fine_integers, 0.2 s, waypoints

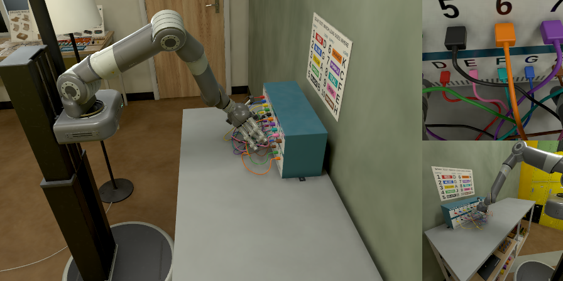R 744 116 96, 74 -4 -67, -12 -99 -7, 151, tips 0 -89 177, 30 121 160, 0 85 179, -30 120 162. Base. Camera 477 -1133 893, 3 83 -55, 100 -7 -5
74421,11592,9576,-28477,2116,-12645,15138,0,-8921,17701,3034,12148,15994,0,8547,17948,-3034,11958,16159,0,0,0

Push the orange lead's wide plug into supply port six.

74445,11603,9570,-28450,2097,-12626,14775,0,-8769,17715,3034,12357,15784,0,8405,17940,-3034,12332,15837,0,0,1
